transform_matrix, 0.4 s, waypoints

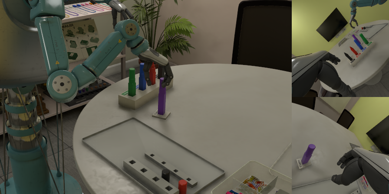R 335 -470 205, 1 1 -100, 78 -63 0, 35, tips 15 22 125, 22 72 126, 4 72 125. L 592 103 234, 4 -26 -97, -17 95 -26, 96, tips 15 12 123, 21 -106 124, 4 -106 125. Base. Camera -444 -1375 747, 56 69 -45, 78 -62 2
right matrix: 0.626 0.780 0.006 0.335 0.780 -0.626 0.008 -0.470 0.010 -0.001 -1.000 0.205; gripper: 0.035; thumb: 0.015 0.022 0.125; index: 0.022 0.072 0.126; middle: 0.004 0.072 0.125
left matrix: -0.985 -0.165 0.042 0.592 -0.170 0.951 -0.258 0.103 0.003 -0.261 -0.965 0.234; gripper: 0.096; thumb: 0.015 0.012 0.123; index: 0.021 -0.106 0.124; middle: 0.004 -0.106 0.125
base: 0.000 0.000 0.000

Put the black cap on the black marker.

right matrix: 0.827 0.563 0.002 0.254 0.563 -0.827 0.005 -0.596 0.005 -0.003 -1.000 0.180
left matrix: -0.985 -0.165 0.042 0.592 -0.170 0.951 -0.257 0.103 0.003 -0.260 -0.966 0.234
